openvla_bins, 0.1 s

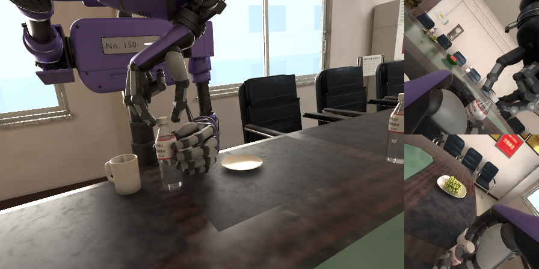R -109 -51 676, 9 96 26, -98 14 -17, 39, tips 25 48 218, 42 112 219, 11 114 219, -17 73 101, -39 71 92. L -93 38 707, -64 27 -71, -75 -2 67, 52, tips 29 -42 218, 37 -120 219, 7 -120 219, -22 -118 213, -48 -118 191. Camera 334, -9 -96 -26

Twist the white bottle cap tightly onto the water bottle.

129 129 128 127 116 125 67 128 128 128 128 128 128 128 126 128 128 129 127 129 127 130 128 128 128 128 128 128 57 128 128 128 128 128 128 128 128 128 128 128 128 128 128 128
